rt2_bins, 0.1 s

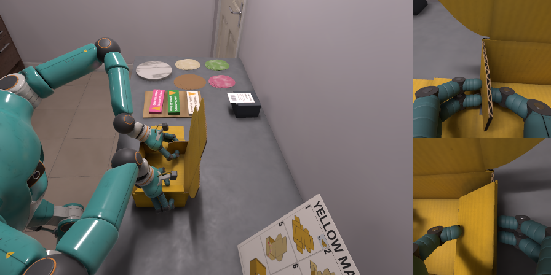R 539 -140 842, 43 9 -90, -10 -98 -15, 46, tips 0 -36 128, 12 27 130, -12 27 130. L 606 57 821, 78 -14 -61, -18 -98 0, 0, tips 0 10 128, 12 -8 131, -12 -7 129. Base. Camera 495 -587 1537, 23 68 -69, 97 -25 8

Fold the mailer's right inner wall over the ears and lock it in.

0 128 128 128 128 128 128 162 128 128 128 128 128 128 128 128 128 130 128 128 128 124 128 255 128 128 128 128 128 128 128 128 128 128 128 128
